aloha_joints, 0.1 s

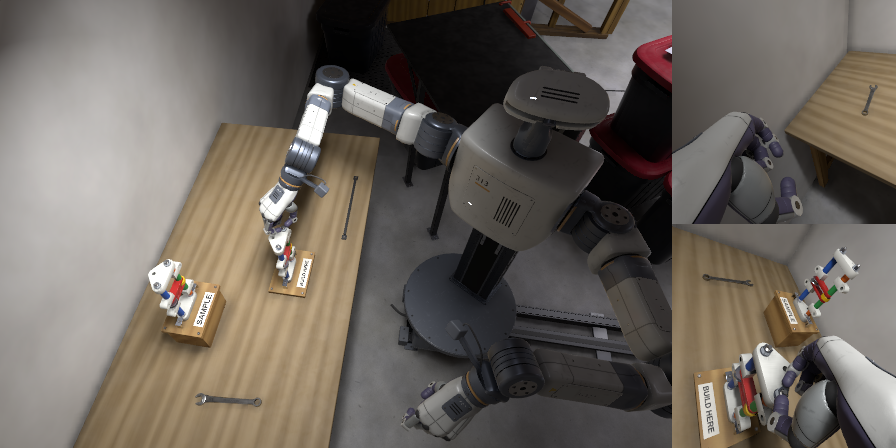R joints 109 86 -99 120 71 -69 48, 498 -394 196, 3 5 -100, 99 -16 2, 4, tips 19 33 106, 18 59 108, 7 44 75, -10 40 67, -22 40 60. L joints 94 45 -75 96 77 -68 57, 632 138 278, 2 -36 -93, -100 4 -4, 14, tips 17 -26 107, 17 -68 108, 6 -43 74, -10 -40 66, -22 -39 60. Torso joints 608. Base. Camera 840 169 1157, -39 -40 -83, -68 73 -4
[1.640, 0.794, -1.302, 1.679, 1.337, -1.183, 0.998, 0.15, 0.017, -0.026, 0.107, 0.017, -0.068, 0.108, 0.006, -0.043, 0.074, -0.010, -0.040, 0.066, -0.022, -0.039, 0.060, 1.901, 1.493, -1.719, 2.087, 1.243, -1.208, 0.832, 0.04, 0.019, 0.033, 0.106, 0.018, 0.059, 0.108, 0.007, 0.044, 0.075, -0.010, 0.040, 0.067, -0.022, 0.040, 0.060, 0.608, 0.000, 0.000, 0.000]

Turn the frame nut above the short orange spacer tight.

[1.640, 0.794, -1.301, 1.679, 1.337, -1.183, 0.998, 0.15, 0.017, -0.026, 0.106, 0.017, -0.068, 0.108, 0.006, -0.043, 0.074, -0.010, -0.040, 0.066, -0.021, -0.039, 0.060, 1.901, 1.494, -1.719, 2.087, 1.242, -1.208, 0.832, 0.07, 0.014, 0.032, 0.106, 0.023, 0.061, 0.108, 0.007, 0.044, 0.075, -0.010, 0.040, 0.067, -0.021, 0.040, 0.059, 0.608, 0.000, 0.000, 0.000]
